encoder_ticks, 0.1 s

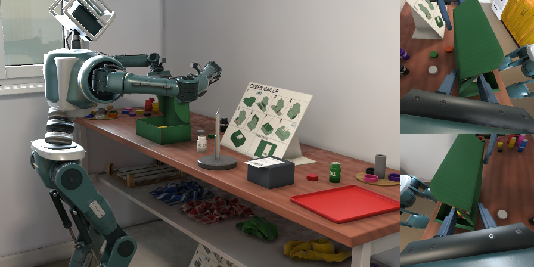R joints 83 42 -76 84 128 -78 -73, 484 -93 189, -22 72 -66, 93 35 8, 48. L joints 90 45 -87 88 134 -70 -74, 480 92 188, -18 -73 -66, -95 30 -8, 48. Torso joints 397. Base. Camera -777 -2150 577, 53 82 -22, 84 -55 1
2990,2527,1178,3006,3508,1163,1212,48,3068,2558,1058,3049,3569,1248,1212,48,397,0,0,2048

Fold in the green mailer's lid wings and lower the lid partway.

3005,2493,1162,2957,3523,1093,1125,49,3067,2525,1063,3006,3576,1175,1131,49,397,0,0,2048
